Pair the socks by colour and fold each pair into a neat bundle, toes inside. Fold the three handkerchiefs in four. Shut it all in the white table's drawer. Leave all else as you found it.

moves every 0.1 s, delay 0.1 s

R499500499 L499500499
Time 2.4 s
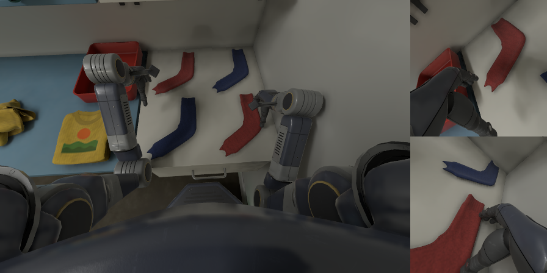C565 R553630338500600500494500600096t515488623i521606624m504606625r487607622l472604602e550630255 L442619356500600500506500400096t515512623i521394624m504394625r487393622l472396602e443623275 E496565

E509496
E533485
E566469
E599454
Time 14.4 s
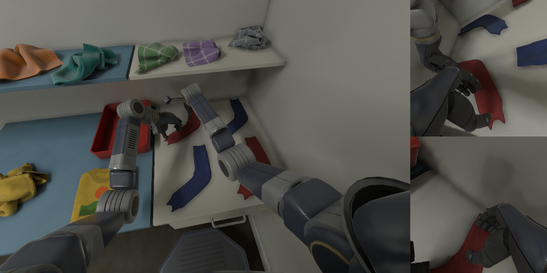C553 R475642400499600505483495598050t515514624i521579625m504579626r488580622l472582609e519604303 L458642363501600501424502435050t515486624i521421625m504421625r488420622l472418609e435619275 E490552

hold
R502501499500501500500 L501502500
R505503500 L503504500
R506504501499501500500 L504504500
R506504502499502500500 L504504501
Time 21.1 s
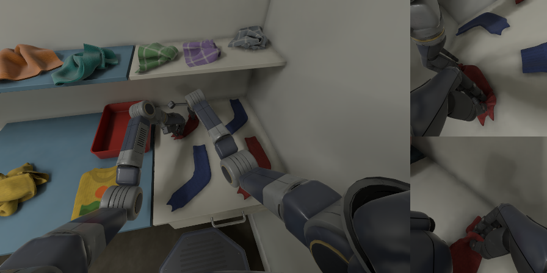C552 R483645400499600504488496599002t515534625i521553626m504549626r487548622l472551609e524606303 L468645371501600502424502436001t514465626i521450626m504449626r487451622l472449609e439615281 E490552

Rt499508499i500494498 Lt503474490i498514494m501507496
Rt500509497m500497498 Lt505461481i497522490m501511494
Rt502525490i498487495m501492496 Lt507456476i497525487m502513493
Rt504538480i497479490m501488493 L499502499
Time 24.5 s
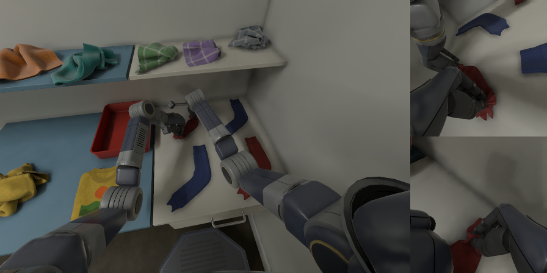C552 R483646395500600504486496599000t516538625i522551626m505548626r488547622l473549609e525608299 L468646366501600501425502434000t515461625i522449626m503453625r488453622l472451609e440617276 E490552

R505480486 L505480486
R508481484 L508481484
R511483483 L510484483
R513485482 L512486482
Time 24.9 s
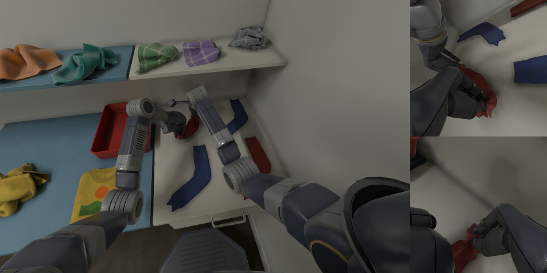C552 R486638389499600504486496599000t516538625i522551626m505548626r488547622l473549609e527612296 L471638360501600502425502434000t515461625i522448626m503453625r488453622l472451609e441618274 E490552

R514487482 L514487482
R513491484 L513490484
R510494487 L511494487
R505497492 L506497492
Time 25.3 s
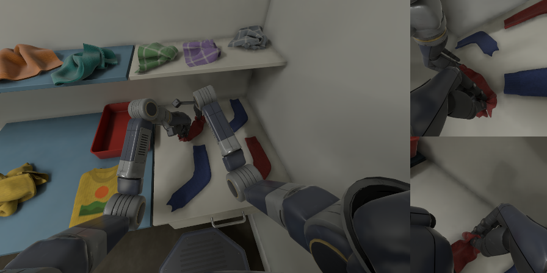C552 R492633382499600504486496599000t516538625i522551626m505548626r488547622l473549609e530616292 L477632353501600502425502434000t515461625i522448626m503453625r488453622l472451609e442620272 E490552

hold
hold
hold
hold
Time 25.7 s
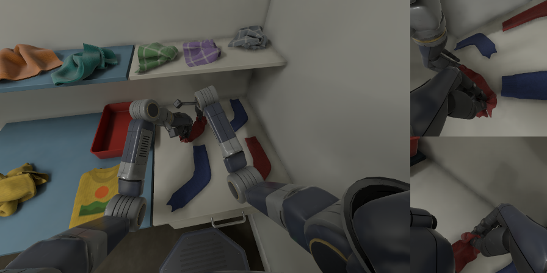C552 R493633381500600504486496599000t516538625i522551626m505548626r488547622l473549609e530617291 L478632352501600501425502434000t515461625i522448626m503453625r488453622l472451609e443621271 E490552

hold
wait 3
R505497497500499500500 L505498496
R511494494 L512495493500499500500
R517493492500499500500 L519494491500498500500
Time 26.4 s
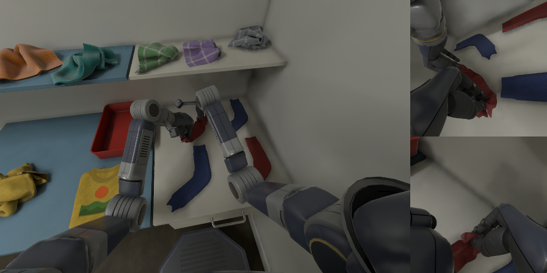C552 R495632380500600504485496599000t516538625i522551626m505548626r488547622l473549609e531617290 L480631351501600501425502434000t515461625i522448626m503453625r488453622l472451609e443621271 E490552

R521492490500498500500 L524493489
R524491489 L527493487500498500500
R526492488500498499500 L529493486500498500500
R526493487 L529494486500498500500
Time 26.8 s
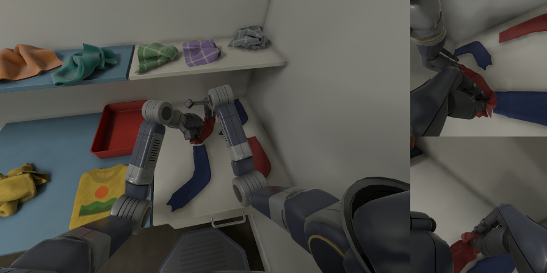C552 R505628376499600504483496598000t516538625i522551626m505548626r488547622l473549609e534620288 L491629346501600501427501432000t515461625i522448626m503453625r488453622l472451609e446621270 E490552

R526494487500498500500 L529495486500498499500
R526495487500497500500 L529496485500498499500
R526496486 L528497485500498500500
R526497486500498500500 L528498485500498500500
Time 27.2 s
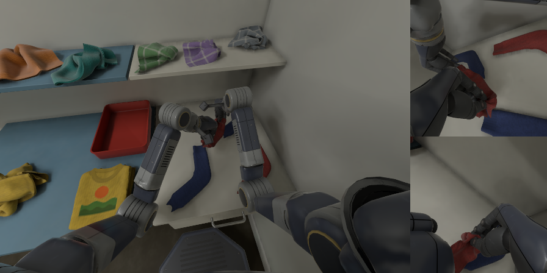C552 R517626371500600504480496598000t516538625i522551626m505548626r488547622l473549609e539623285 L504626341501600501429502430000t515461625i522448626m503453625r488453622l472451609e451621270 E490552

R526498486500498500500 L528498485500498500500
R527498485499498500500 L528498484500498500500
R527498485500498500500 L527499484500498500500
R526499485500498499500 L527499484500498500500
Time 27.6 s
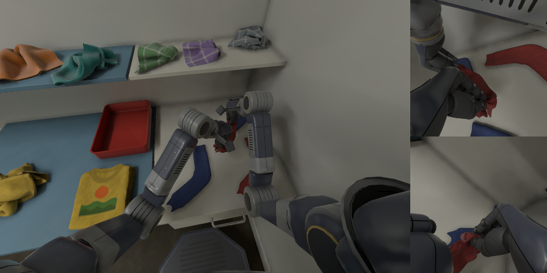C552 R527625366499600504477496597000t516538625i522551626m505548626r488547622l473549609e543625281 L515626335501600501431501428000t515461625i522449626m503453625r488453622l472451609e455621269 E490552

R526500485500498499500 L527500484
R526502484 L527501484
R526503484 L527503483500499499500
R526505483 L527505482
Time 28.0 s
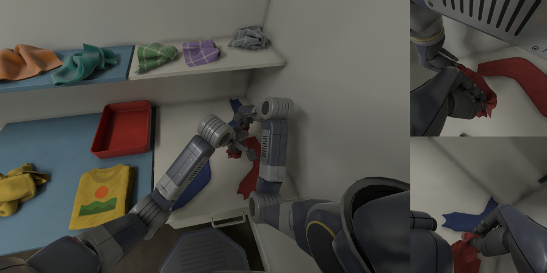C552 R539625360500600504475496597000t516538625i522551626m505548626r488547622l473549609e546628276 L528626329501600501432501426000t515461625i522449626m503453625r488453622l472451609e460620269 E490552

R526507483 L526507482
R524507484 L523508484
R522507485 L521508485
R518507487 L517507487
